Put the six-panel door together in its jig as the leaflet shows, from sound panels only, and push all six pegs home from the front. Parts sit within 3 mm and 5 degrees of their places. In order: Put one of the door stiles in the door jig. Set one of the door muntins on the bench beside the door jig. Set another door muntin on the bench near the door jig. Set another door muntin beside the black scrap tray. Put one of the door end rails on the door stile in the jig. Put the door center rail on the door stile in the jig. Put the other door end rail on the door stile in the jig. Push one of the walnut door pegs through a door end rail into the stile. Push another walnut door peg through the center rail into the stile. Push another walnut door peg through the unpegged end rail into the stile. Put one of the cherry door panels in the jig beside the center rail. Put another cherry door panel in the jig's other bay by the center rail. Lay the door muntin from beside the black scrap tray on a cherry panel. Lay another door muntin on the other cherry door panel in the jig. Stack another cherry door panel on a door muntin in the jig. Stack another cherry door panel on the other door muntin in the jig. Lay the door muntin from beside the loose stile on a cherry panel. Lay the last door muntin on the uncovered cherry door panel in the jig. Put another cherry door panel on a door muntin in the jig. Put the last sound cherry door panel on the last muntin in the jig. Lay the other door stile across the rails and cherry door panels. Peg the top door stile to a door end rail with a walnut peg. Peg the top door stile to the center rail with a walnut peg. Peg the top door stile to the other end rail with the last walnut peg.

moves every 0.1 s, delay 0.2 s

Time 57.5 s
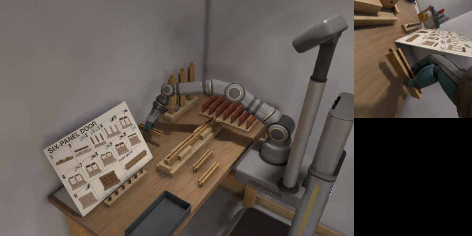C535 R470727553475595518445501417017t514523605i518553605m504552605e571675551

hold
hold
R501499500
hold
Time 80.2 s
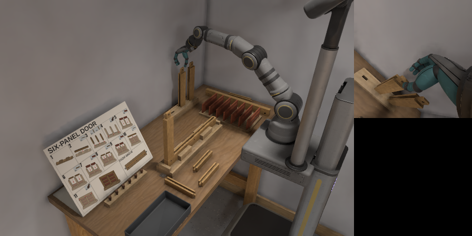C535 R511673626500600500416500555034t513516604i518563605m503562605e589636558

R501507500
R502515500
R503522500e499497494
R503526501
R502527501
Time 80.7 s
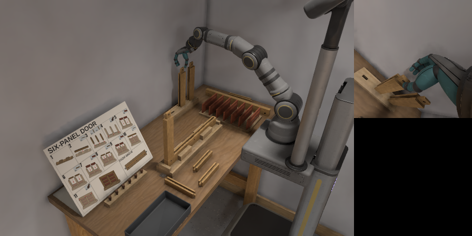C535 R511675626500600500417500555034t513516604i518563605m503562605e589635558

R501526501
R501524501
R501521500
R501514500
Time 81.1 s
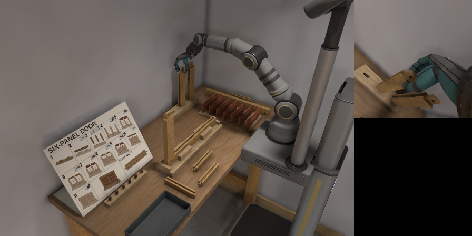C535 R511683626500600500416500555034t513516604i518563605m503562605e588635557

hold
R500503500
hold
hold
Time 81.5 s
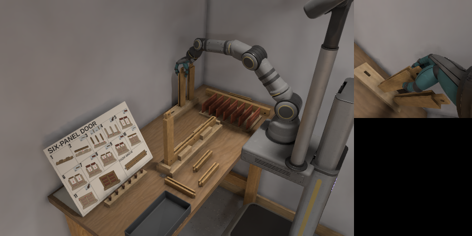C535 R511688626500600500416500555034t513516604i518563605m503562605e588635557

hold
Rt501506500i500494500m500494500
Rt501510500i500492500m500491500
Ri500492500
Ri500495500
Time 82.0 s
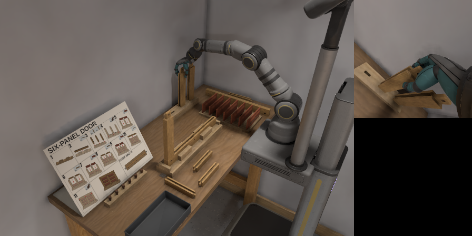C535 R511689626500600500416500555032t513517604i518562605m503561605e588635557

Rt500505500i500497500
Rt500507500i500495500m501497500
Rt500510499i499494499m501496500
Rt500512498i499492498m502494499
